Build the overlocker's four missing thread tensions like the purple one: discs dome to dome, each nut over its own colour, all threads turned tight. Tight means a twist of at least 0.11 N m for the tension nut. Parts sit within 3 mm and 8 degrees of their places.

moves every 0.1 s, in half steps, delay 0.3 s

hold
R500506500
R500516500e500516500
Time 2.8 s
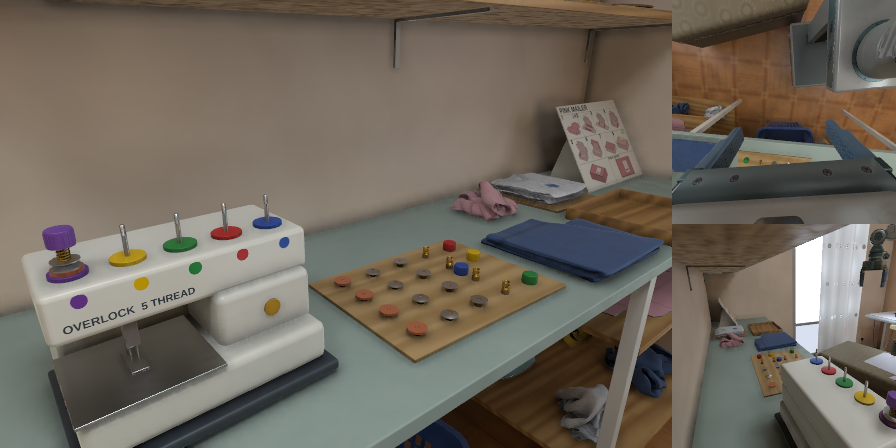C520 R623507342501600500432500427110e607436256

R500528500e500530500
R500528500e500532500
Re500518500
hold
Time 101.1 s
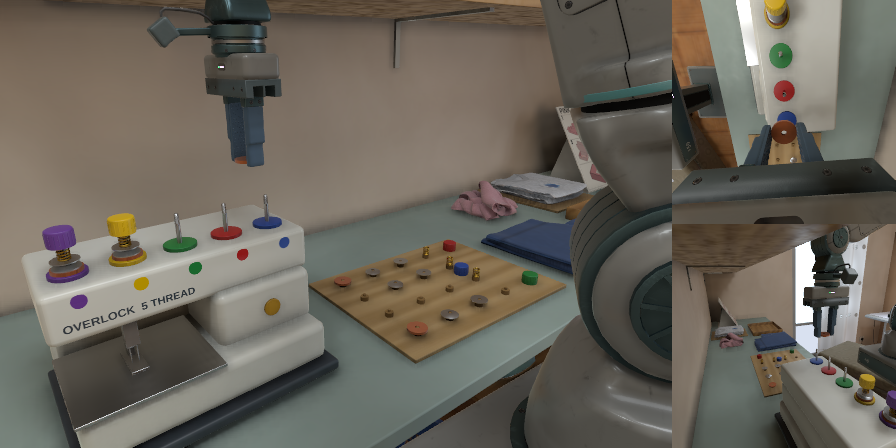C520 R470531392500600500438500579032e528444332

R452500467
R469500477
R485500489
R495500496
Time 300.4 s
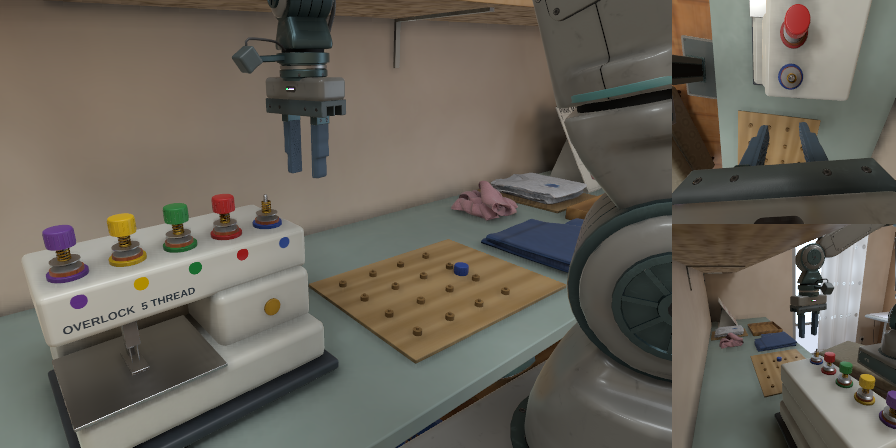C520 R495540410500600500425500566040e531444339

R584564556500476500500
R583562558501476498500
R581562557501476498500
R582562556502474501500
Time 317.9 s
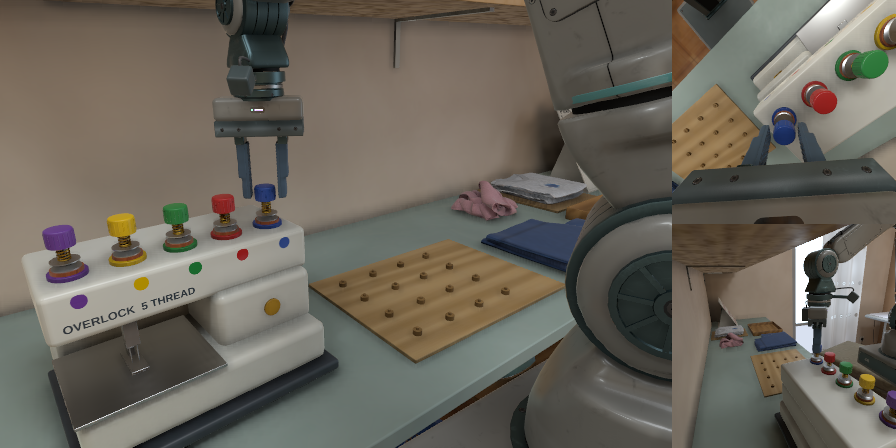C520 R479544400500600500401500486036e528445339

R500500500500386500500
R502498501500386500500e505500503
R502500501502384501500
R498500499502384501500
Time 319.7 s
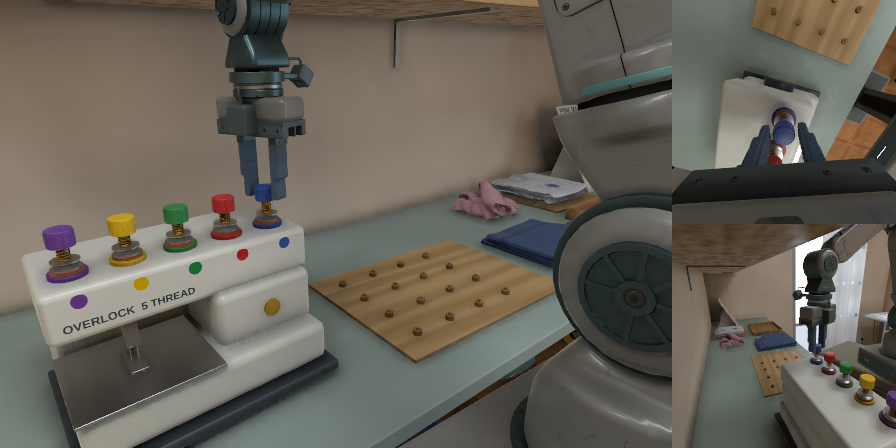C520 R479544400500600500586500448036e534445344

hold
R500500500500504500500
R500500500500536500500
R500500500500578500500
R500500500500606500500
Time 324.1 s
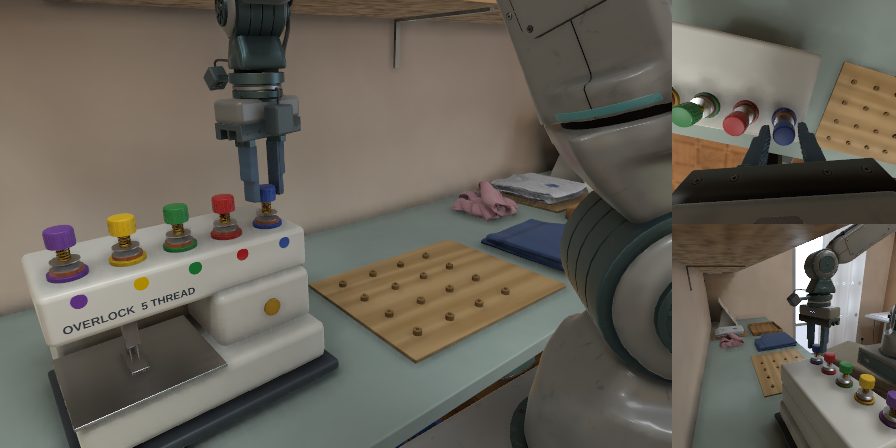C520 R479544400500600500549499587036e519447332

R500500500500386500500
R500500500500386500500
R502500501500386500500
R500500500500384500500
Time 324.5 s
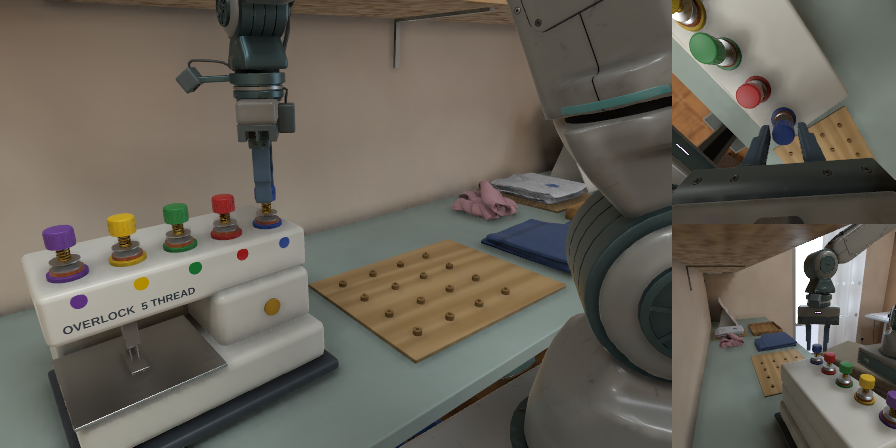C520 R479544400500600500483500599036e522446334

R501500498500384500500
R500500500499386502500
R502500501499386502500
R502500501500386500500
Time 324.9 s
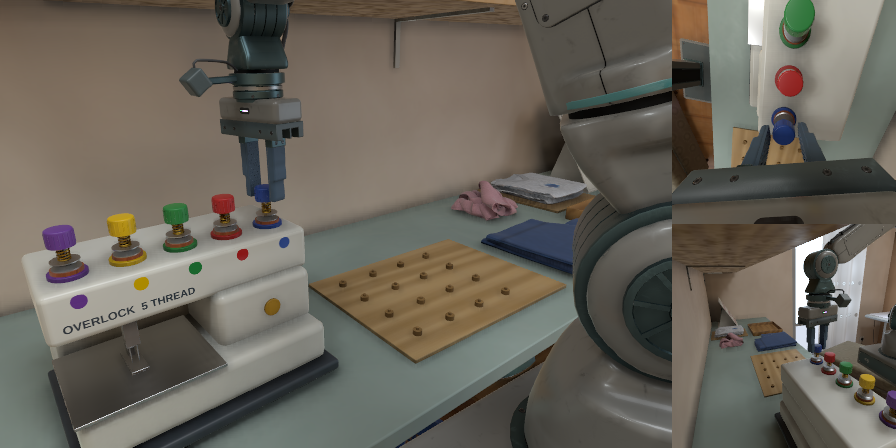C520 R479544400501600500412500548036e526445337

R500500500502386501500
R500500500502386501500
R500500500500384500500
R500500500500384500500
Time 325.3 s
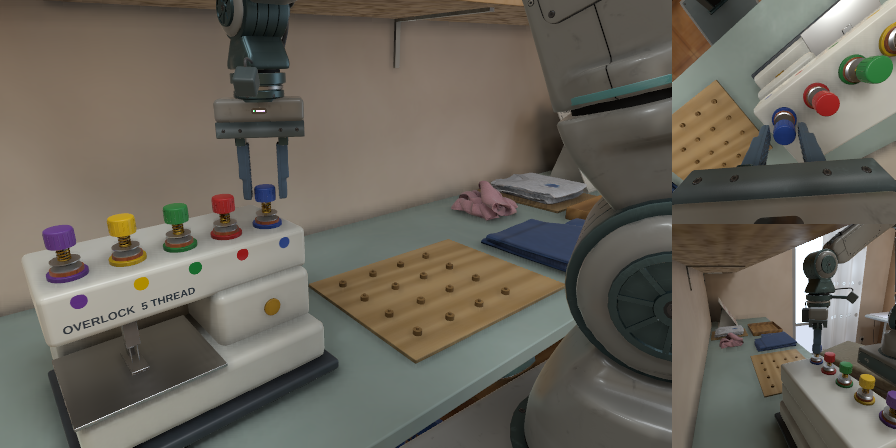C520 R479544400500600500404500471036e528445339

R500500500500386500500
R500500500500386500500
R500500500500386500500
R500500500500384500500
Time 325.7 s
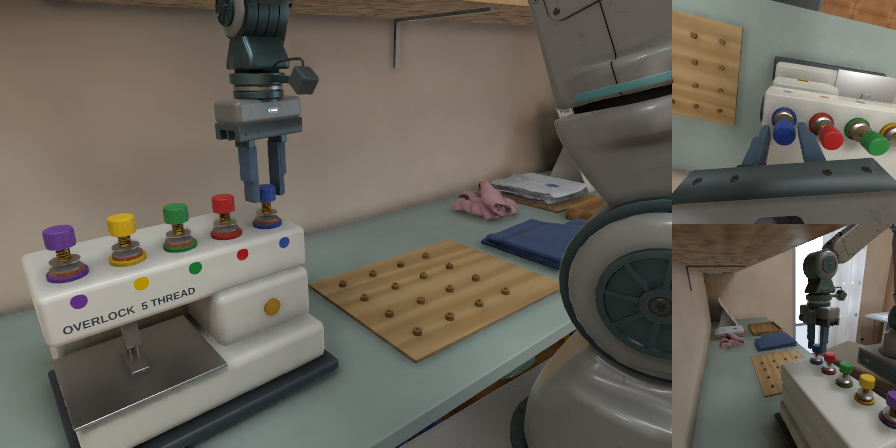C520 R479544400500600500455500411036e531445341

R502500501502384501500
R500498500502386501500
R500500500500386500500
R500500500500396500500
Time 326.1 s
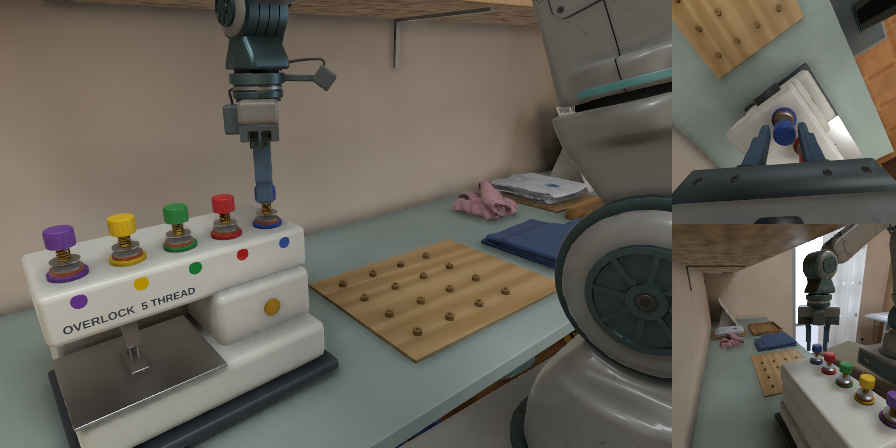C520 R479544400500600500533500406036e533445343

R502500501500434500500
R500500500500474500500
R500500500
R500500500500500500482
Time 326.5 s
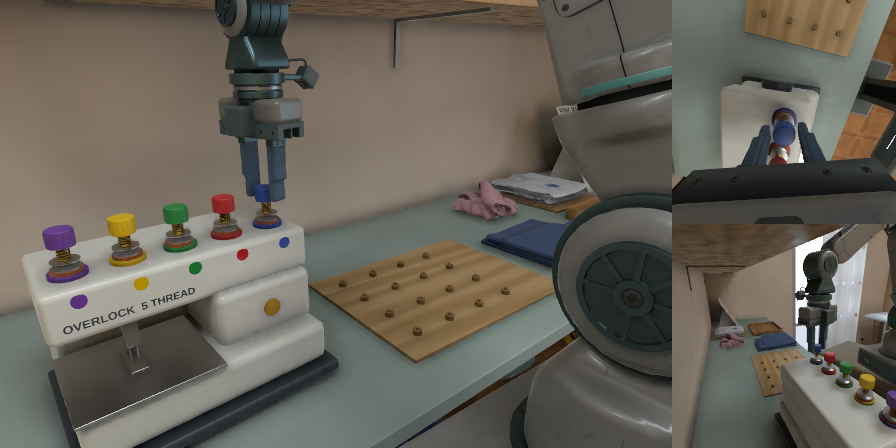C520 R479544400500600500583500444036e534445345

hold
hold
hold
R500500500500510500500
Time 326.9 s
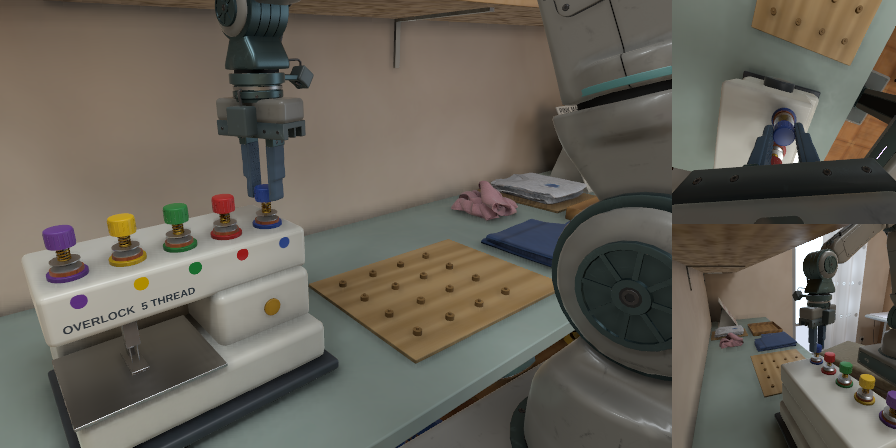C520 R479544400501600500586499448027e534445345

R500500500500550500500e492498490
R500500500500590500500
R500500500500610500500
R500500500500614500500
R500500500500614500500
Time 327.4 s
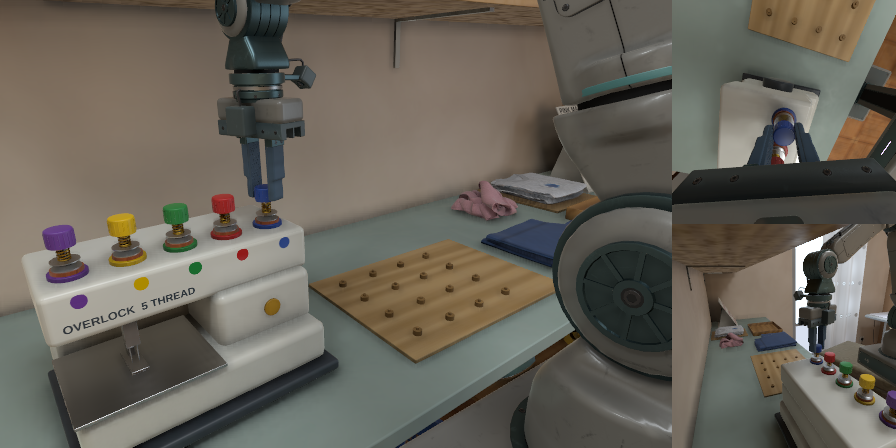C520 R479544400501600500578499438027e534445345

R500500500500614500500
R500500500500614500500
R500500500500616500500
R500500500500616500500
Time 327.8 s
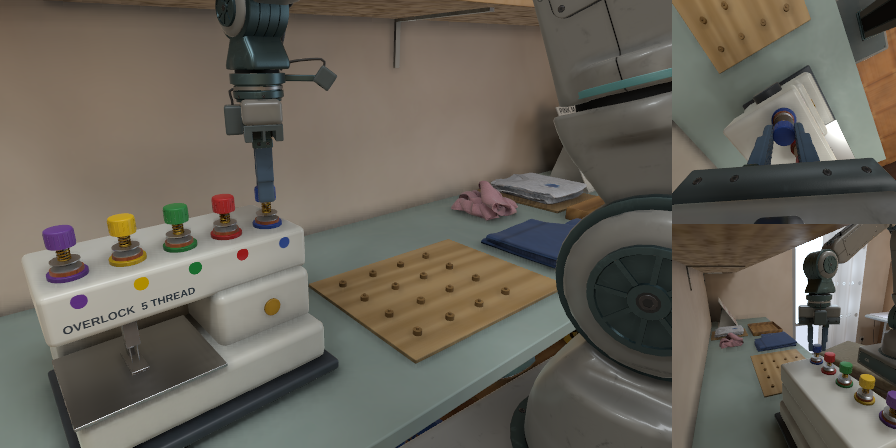C520 R479544400500600500502500400027e531445342

R499500502500616500500
R499500502498614499500
R499500502498614499500
R501500503500614500500
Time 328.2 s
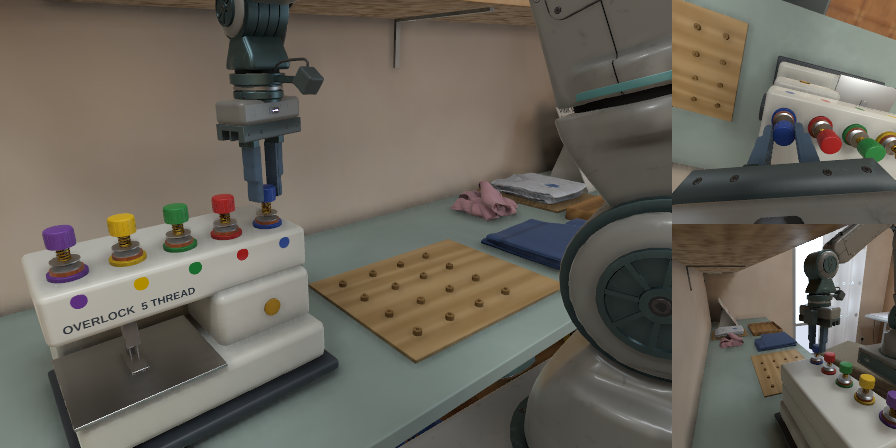C520 R479544400500600500437500422027e530445341

R501500503500616500500
R501500503500616500500
R501500503500614500500
R501500503500614500500e483504485
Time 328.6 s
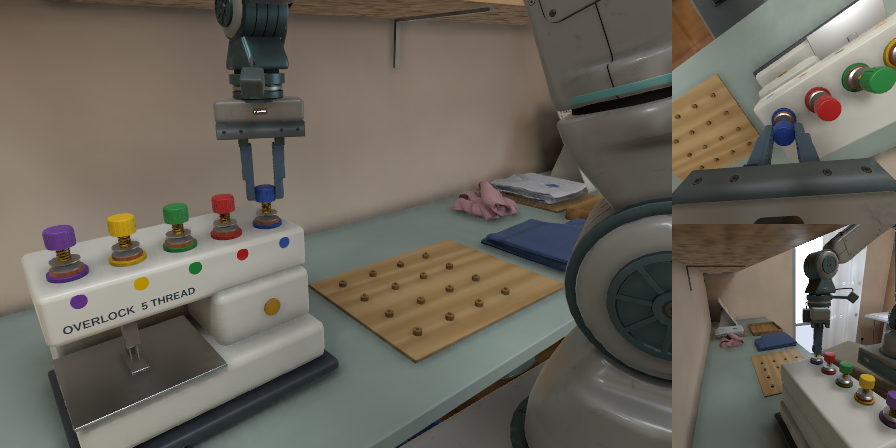C520 R479544400500600500400500491027e528445339

R502500501498616499500
R502500501498616499500
R502500501498614499500
R502500501498614499500
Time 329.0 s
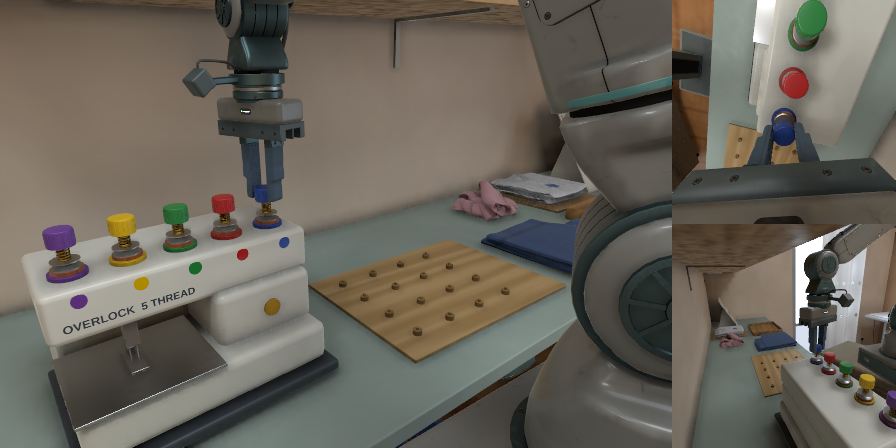C520 R479545400500600500424500565027e525445337

R502500501498616499500
R502502501498616499500
R502502501498604499500
R502500501498566499500
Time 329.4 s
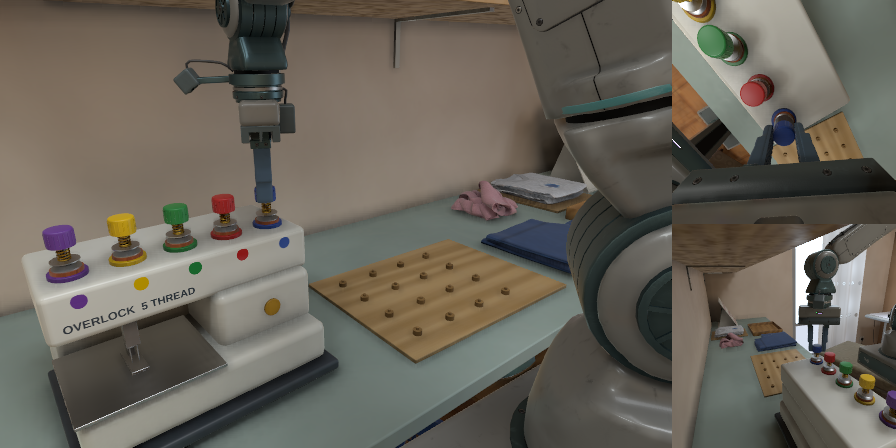C520 R479545400500600501504499600027e521446333

hold
hold
R503500499497500501510
R503500499497500501509
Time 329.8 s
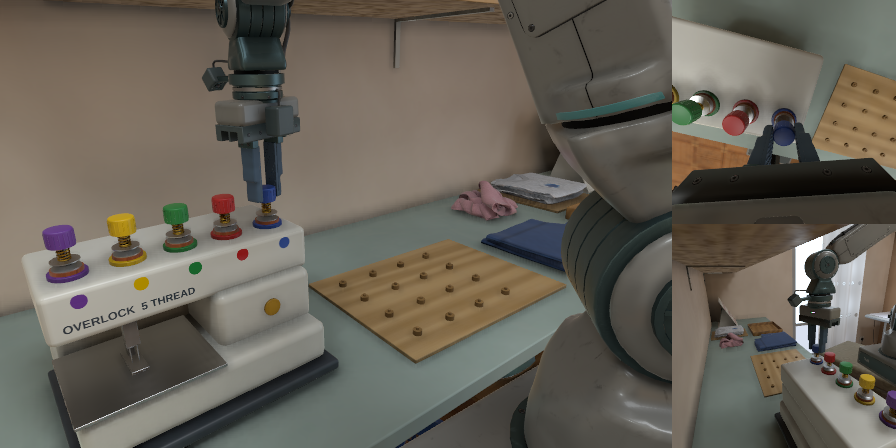C520 R479545400500600501559499581027e519447332

hold
R498500499500472500500
R498500499500428500500
R500500500502396501500
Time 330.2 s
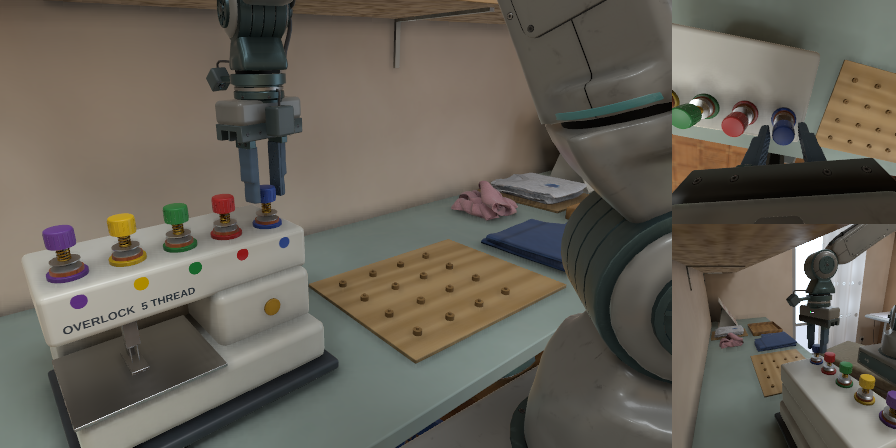C520 R479545400500600500560500580036e519447332

R502500501502386501500
R500500500500386500500
R500500500500386500500
R500500500500386500500
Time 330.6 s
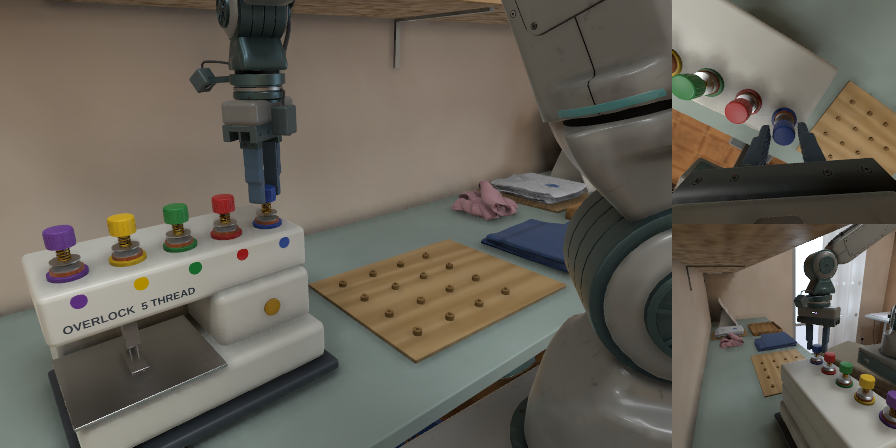C520 R479545400500600500522500597036e521446333

R502500501500386500500
R502498501500384500500
R500500500500384500500
R500500500500386500500
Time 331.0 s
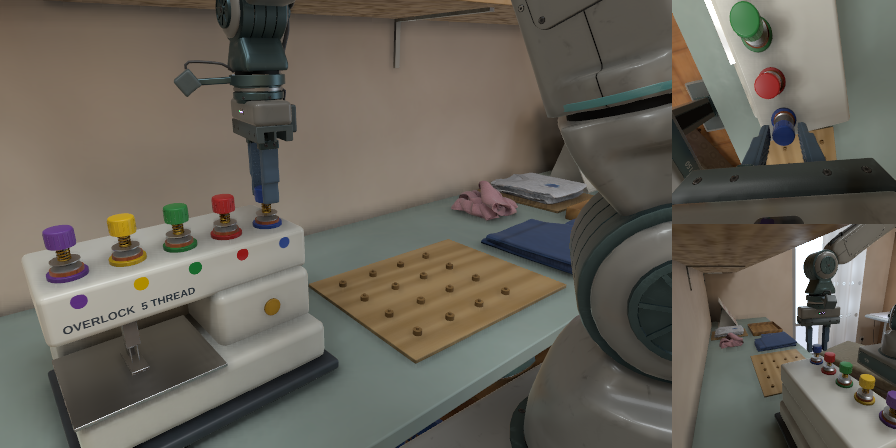C520 R479545400500600500438500578036e525446337

R500500500499386502500
R500500500499386502500
R502500501502386501500
R500500500502386501500
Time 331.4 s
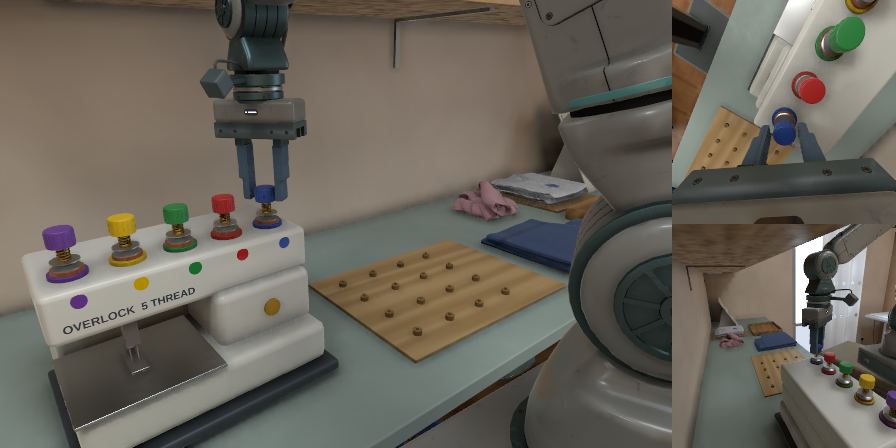C520 R479545400501600500401501510036e527445339

R500500500500384500500
R500500500500384500500
R500500500500386500500
R500498500500386500500
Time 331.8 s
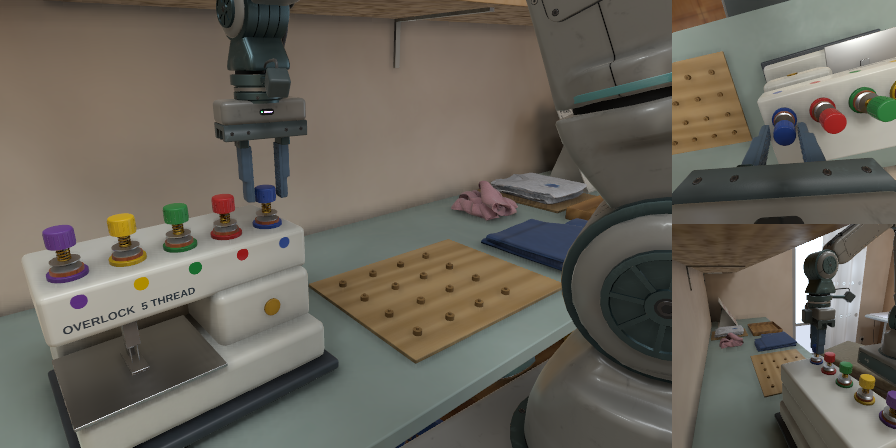C520 R479545400500600500423500436036e530445341

R500500500500386500500e505500504
R500500500502384501500
R501500498502384501500
R502498501500386500500
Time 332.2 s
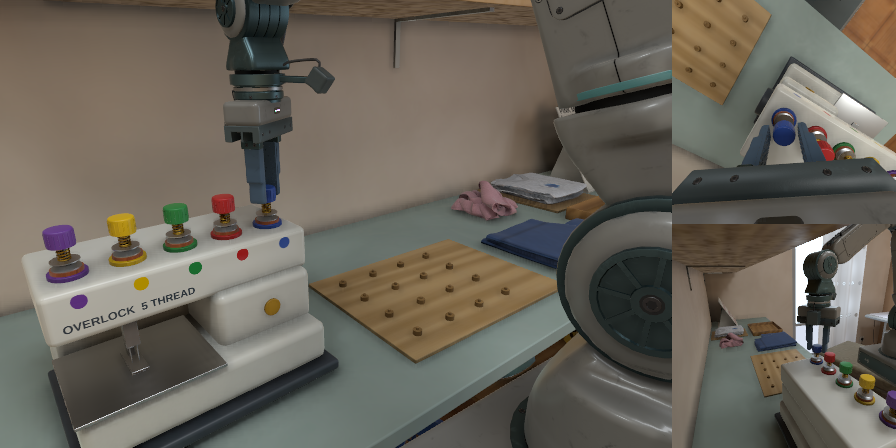C520 R479545400500600500493500400036e532445343

R502500501500386500500
R499500502500412500500
R498500499500456500500
hold
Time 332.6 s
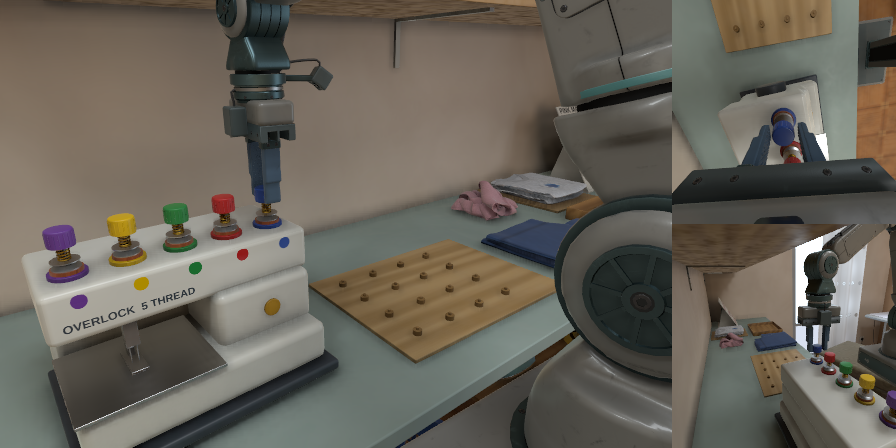C520 R479545400500600500559500419036e533445344

R500500500500500500482
hold
hold
hold
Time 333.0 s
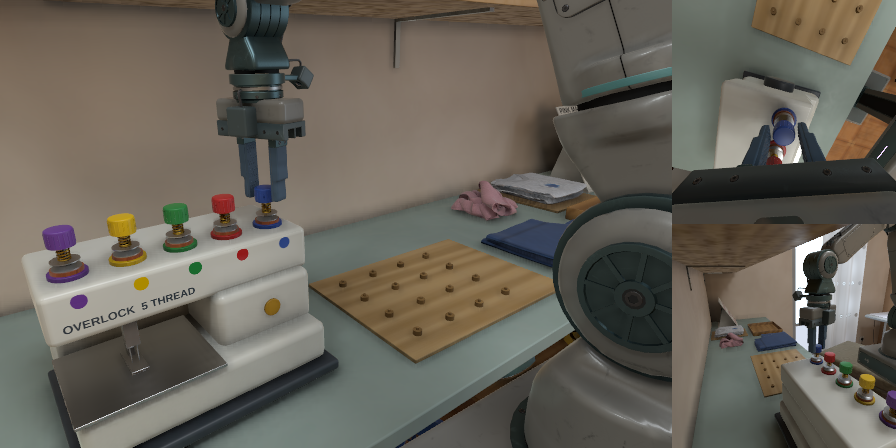C520 R479545400500600500585500448035e534445345

hold
R502500501500528500500
R502500501500570500500
R502500501500602500500
R500500500500614500500
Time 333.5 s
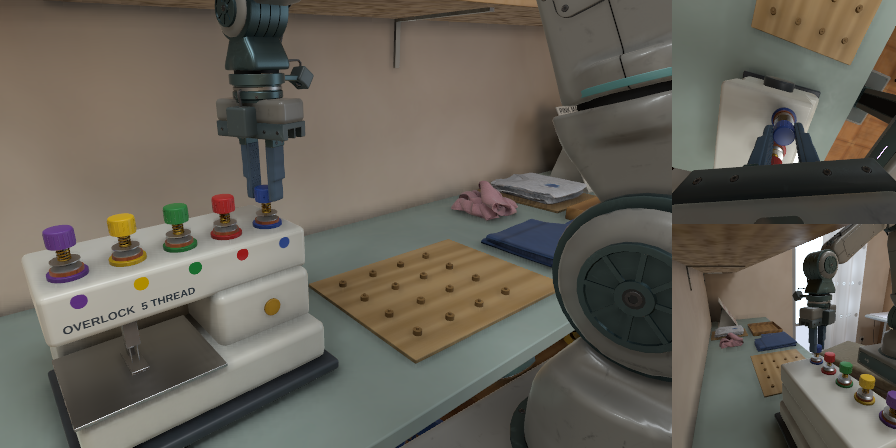C520 R479545400501600500585500447027e534445345

R500500500500616500500
R500500500500616500500
R500500500500614500500
R500500500500614500500
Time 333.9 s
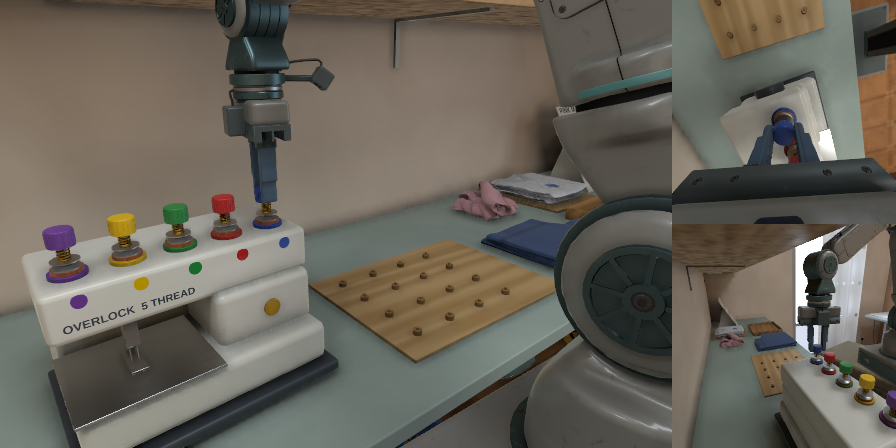C520 R479545400500600500522500402027e532445343

R502500501500614500500
R502500501500616500500
R502502501498616499500
R502502501498616499500
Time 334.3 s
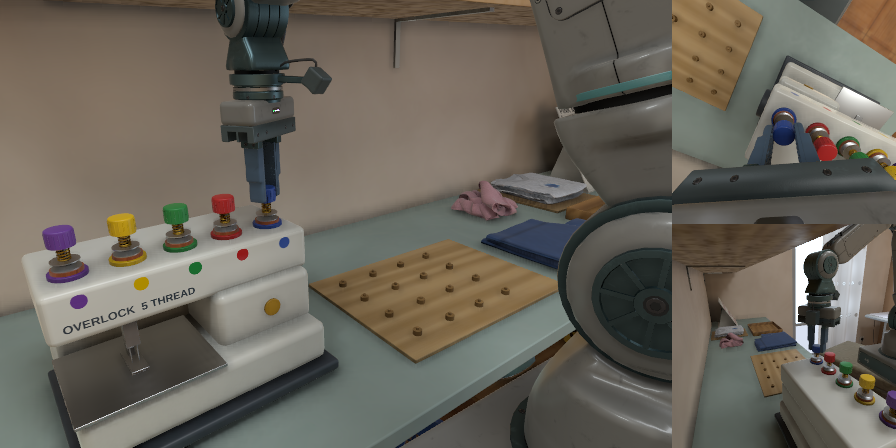C520 R479545400500600500454500411027e531445342

R502502501498614499500
R502502501500614500500e483502485
R502502501500614500500
R502502501500616500500
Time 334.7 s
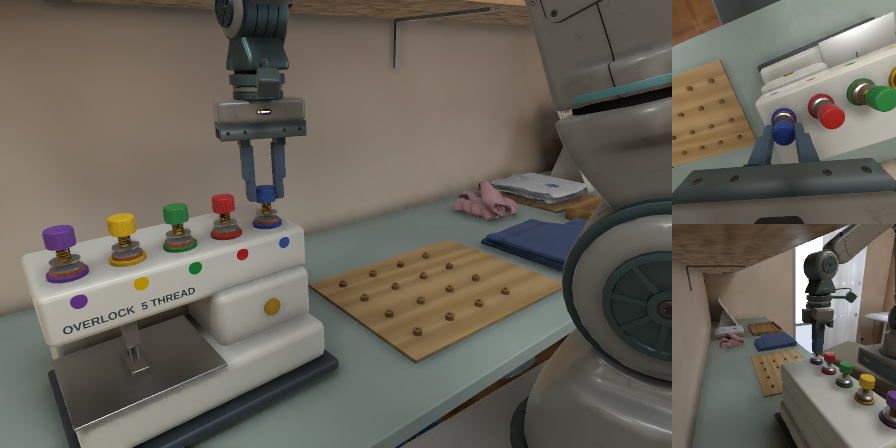C520 R479545400500600500402500481027e528445339

R502502501500616500500
R502502501500614500500
R502502501498614499500
R502502501498614499500
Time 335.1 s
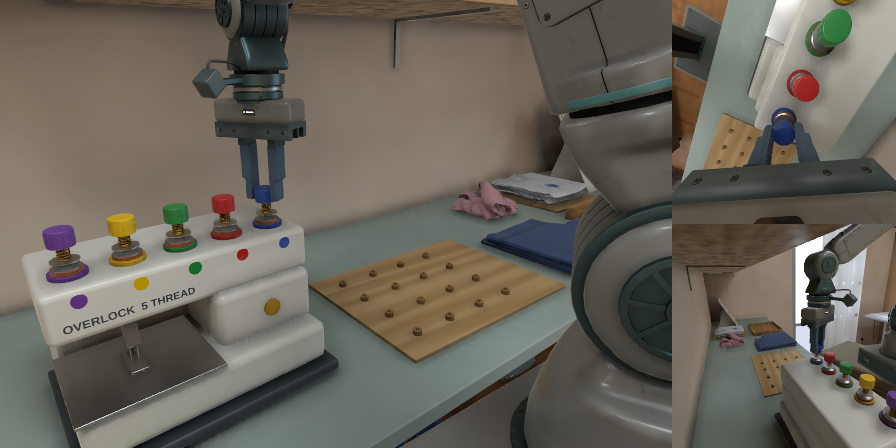C520 R479545400500600500418500558027e525446337

R502502501498616499500
R502502501498616499500
R502502501498616499500
R502502501498614499500
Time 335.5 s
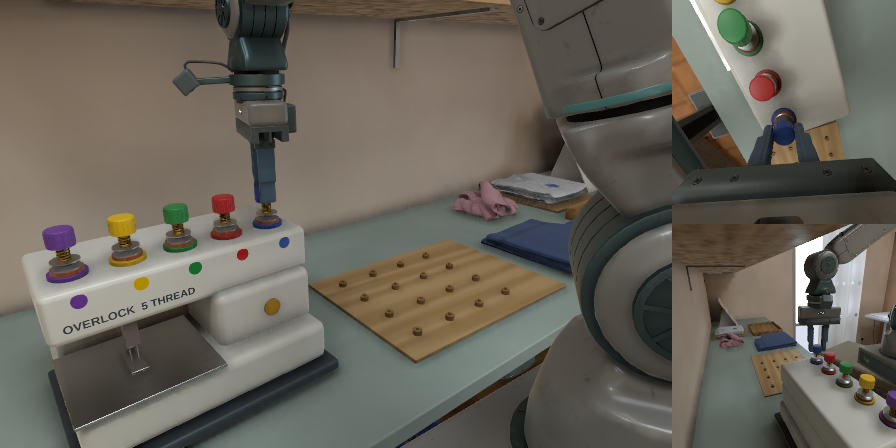C520 R479545400500600500474500597027e523446335

R502502501498586499500
R502502501498544499500
hold
hold
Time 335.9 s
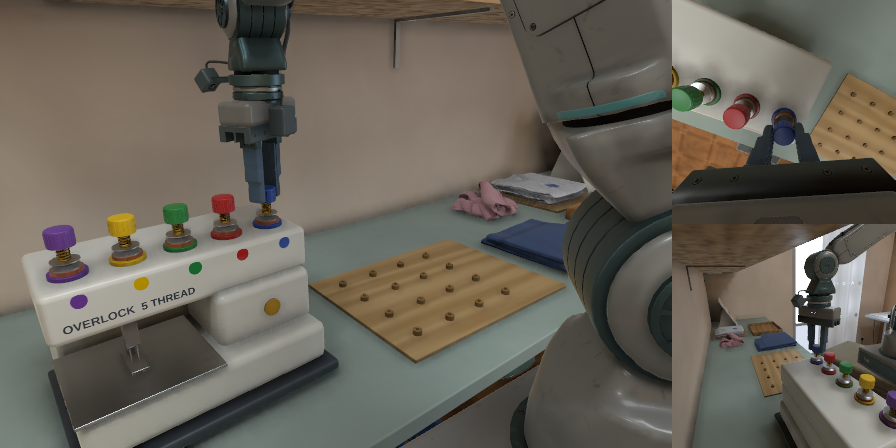C520 R479545400500600500555499584027e519447332

R502502501499500502510
R502502501499500502509
R500502500500498500500
R498500499500470500500
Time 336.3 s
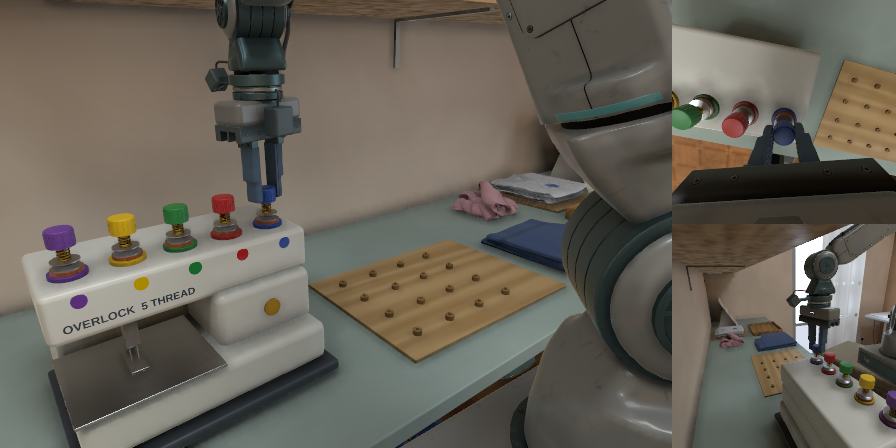C520 R479545400500600500560500580027e519447332

R498500499500428500500
R502498501500398500500
R502498501500386500500
R500500500500384500500
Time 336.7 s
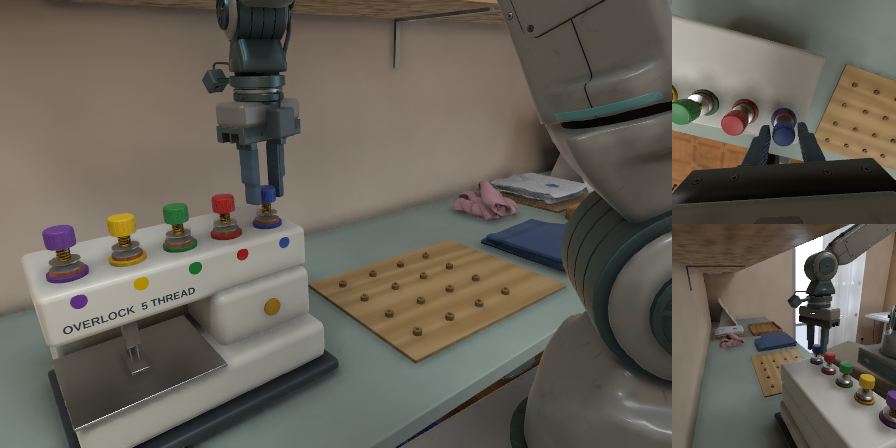C520 R479545400500600500549500587036e519447332

R500500500500384500500
R500500500500386500500
R500500500500386500500
R500500500500386500500
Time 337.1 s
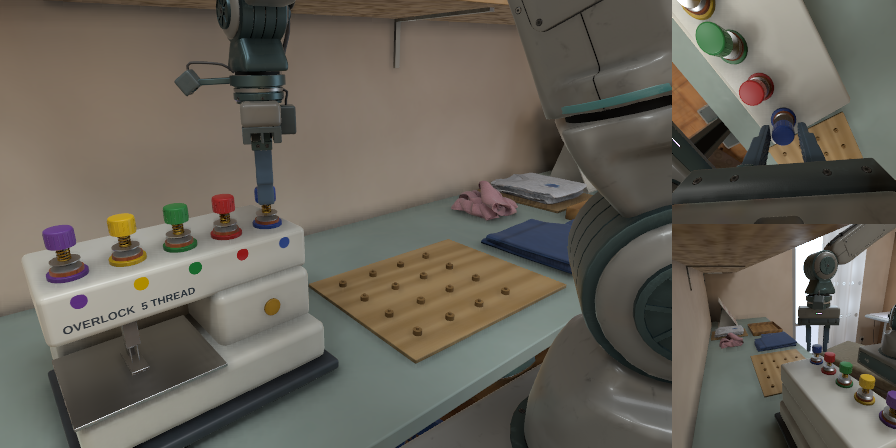C520 R479545400500600500473500596036e523446335

R500500500499386502500
R500498500499386502500
R503500499502386501500
R500500500502384501500
